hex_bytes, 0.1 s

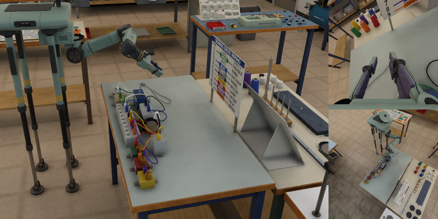R -17 866 2015, 71 66 23, -3 36 -93, 31. Base. Camera 1060, 1 49 87, 100 -1 0

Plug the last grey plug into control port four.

76C79A8347C176188CBE1800800800
